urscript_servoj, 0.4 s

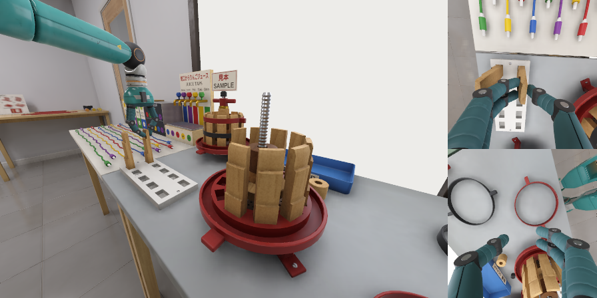R joints 99 63 -72 117 103 -90 -70, 387 -144 214, 0 0 -100, -82 57 0, 44, tips 0 -31 145, 12 30 146, -12 30 147. L joints 83 75 -79 55 -79 84 -17, 529 528 133, -1 0 -100, 97 -25 -1, 8, tips 0 13 146, 12 -12 148, -12 -13 147. Torso joints 480. Base. Head 27 20. Camera 191 42 255, 84 43 -34, 45 -89 0
servoj([1.7284, 1.1019, -1.2582, 2.0472, 1.7988, -1.5651, -1.2153]) # right
rq_move(166) # right
set_thumb([0.000, -0.031, 0.145]) # right
set_index([0.012, 0.030, 0.146]) # right
set_middle([-0.012, 0.030, 0.147]) # right
servoj([1.4413, 1.3004, -1.3716, 0.9599, -1.3749, 1.4667, -0.2903]) # left
rq_move(238) # left
set_thumb([0.000, 0.013, 0.146]) # left
set_index([0.012, -0.012, 0.148]) # left
set_middle([-0.012, -0.013, 0.147]) # left
set_torso([0.480])
set_base([0.000, 0.000, 0.0000])
set_head([0.4702, 0.3464])

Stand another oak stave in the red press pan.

servoj([1.7289, 1.1032, -1.2577, 2.0483, 1.7993, -1.5653, -1.2153]) # right
rq_move(164) # right
set_thumb([0.000, -0.032, 0.145]) # right
set_index([0.012, 0.031, 0.146]) # right
set_middle([-0.012, 0.031, 0.147]) # right
servoj([1.4517, 1.3063, -1.3697, 0.9651, -1.3764, 1.4771, -0.2869]) # left
rq_move(255) # left
set_thumb([0.000, -0.019, 0.125]) # left
set_index([0.012, 0.015, 0.133]) # left
set_middle([-0.012, 0.012, 0.134]) # left
set_base([0.000, 0.000, -0.0002])
